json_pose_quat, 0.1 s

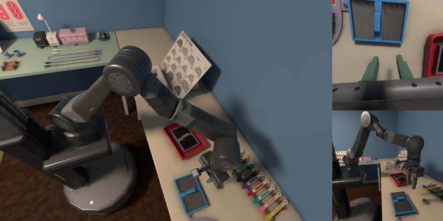R 531 -424 94, 0 0 -100, -11 99 0, 36. Base. Camera 265 -517 749, 28 56 -78, 93 -37 7
{"arm": {"position": [0.531, -0.424, 0.094], "rotation": [0.001, 0.057, -0.998, -0.001], "gripper": 0.036}, "base": [0.000, 0.000, 0.000]}

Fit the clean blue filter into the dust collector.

{"arm": {"position": [0.489, -0.441, 0.099], "rotation": [0.001, 0.015, -1.000, -0.002]}, "base": [0.000, -0.001, 0.000]}
